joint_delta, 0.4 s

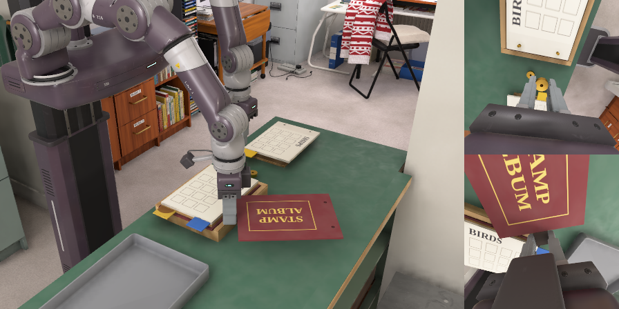R joints -4 60 19 63 0 37 -31, 556 -156 85, 0 0 -100, 57 -82 0, 27. L joints -16 32 38 90 0 20 106, 420 87 121, 1 0 -100, -100 0 -1, 24. Torso joints 855. Base. Camera 1049 -892 747, -48 72 -50, 84 55 -1

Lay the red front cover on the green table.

R498589473422506512641473 L500500500500500500500476 B500500500
